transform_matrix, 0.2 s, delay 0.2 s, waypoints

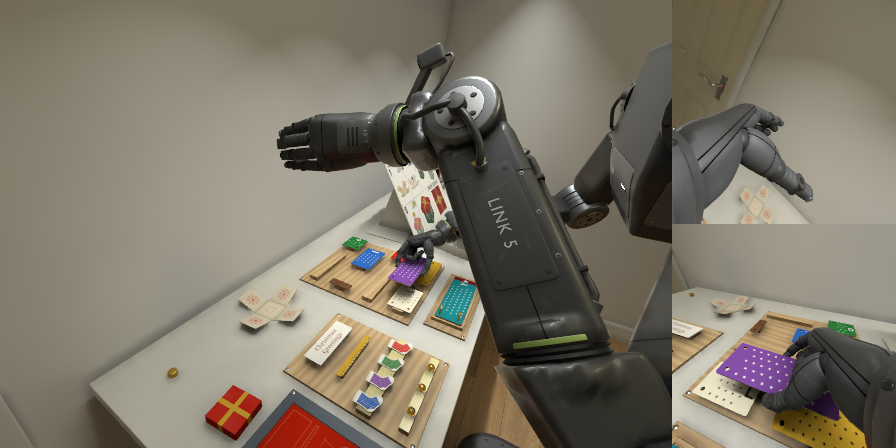R 438 -62 861, 1 60 -80, 100 0 1, 37, tips 13 6 104, 13 73 105, 5 37 59, -8 34 53, -18 33 48. L 491 260 1223, 74 -61 -27, -64 -77 -1, 81, tips 13 10 103, 18 -89 104, 3 -89 105, -11 -90 102, -24 -88 86. Base. Camera 233 619 1296, 49 -76 -42, -84 -55 2
right matrix: -0.008 1.000 0.005 0.438 0.800 0.003 0.600 -0.062 0.600 0.009 -0.800 0.861; gripper: 0.037; thumb: 0.013 0.006 0.104; index: 0.013 0.073 0.105; middle: 0.005 0.037 0.059; ring: -0.008 0.034 0.053; little: -0.018 0.033 0.048
left matrix: 0.197 -0.638 0.744 0.491 -0.182 -0.770 -0.612 0.260 0.963 -0.015 -0.268 1.223; gripper: 0.081; thumb: 0.013 0.010 0.103; index: 0.018 -0.089 0.104; middle: 0.003 -0.089 0.105; ring: -0.011 -0.090 0.102; little: -0.024 -0.088 0.086
base: 0.000 0.000 0.000

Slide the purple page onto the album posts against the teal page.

right matrix: -0.034 0.999 -0.015 0.340 0.796 0.037 0.604 -0.077 0.605 0.008 -0.796 0.859; gripper: 0.022; thumb: 0.012 0.009 0.104; index: 0.013 0.070 0.105; middle: 0.005 0.037 0.060; ring: -0.008 0.034 0.055
left matrix: 0.197 -0.638 0.745 0.492 -0.183 -0.770 -0.611 0.260 0.963 -0.016 -0.268 1.223
